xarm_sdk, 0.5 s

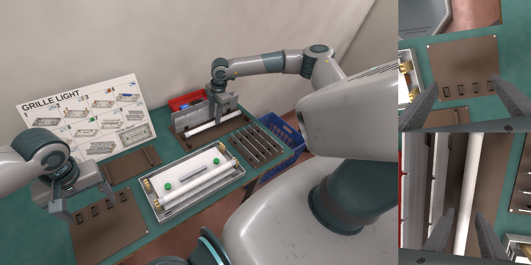R 629 -229 59, 0 0 -100, -100 -3 0, 40. L 395 344 166, 0 0 -100, -3 100 0, 100. Base. Camera 54 221 734, 57 -37 -73, -51 -86 3
right.set_servo_cartesian([629.0, -228.6, 58.6, 179.8, 0.0, -88.5])
right.set_gripper_position(268)
left.set_servo_cartesian([394.8, 344.3, 165.5, -179.8, -0.2, -178.3])
left.set_gripper_position(661)
base.move(0.0, 0.0, 0.0)

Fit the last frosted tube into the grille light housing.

right.set_servo_cartesian([628.8, -227.9, 33.2, 180.2, 0.0, -88.0])
left.set_servo_cartesian([394.9, 344.2, 165.5, -179.8, -0.2, -178.3])
base.move(0.1, 0.1, 0.0)
